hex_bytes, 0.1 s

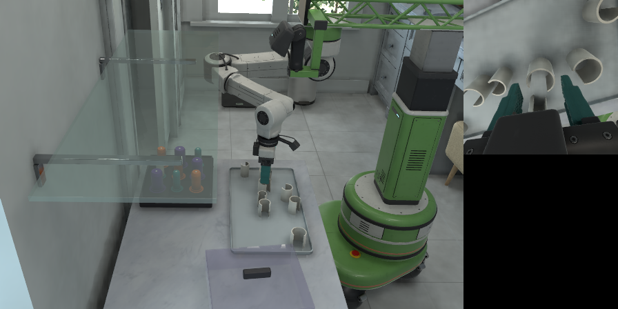R 138 848 1250, 1 100 0, 15 0 99, 56. Base. Camera 929, 1 53 85, 100 -3 0

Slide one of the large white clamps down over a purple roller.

7FF800859800800800666800800800
